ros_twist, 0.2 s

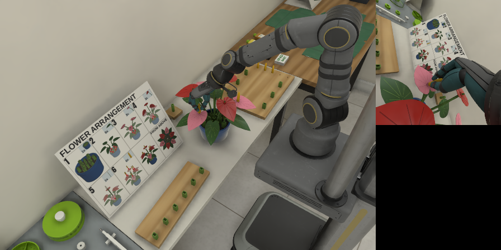R 434 131 226, 7 -1 -100, 76 65 5, 3, tips 13 31 104, 18 46 105, 3 46 105. Base. Camera -40 738 980, 45 -51 -74, -79 -60 -7

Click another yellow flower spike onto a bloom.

twist: {linear: {x: 0.002, y: 0.001, z: -0.014}, angular: {x: 0.00, y: 0.00, z: 0.00}}
gripper: {position: 0.000}
thumb: {thumb_x: 0.000, thumb_y: 0.000, thumb_z: 0.000}
index: {index_x: 0.000, index_y: 0.000, index_z: 0.000}
middle: {middle_x: 0.000, middle_y: 0.000, middle_z: 0.000}
cmd_vel: {linear: {x: 0.000, y: 0.000}, angular: {z: 0.00}}
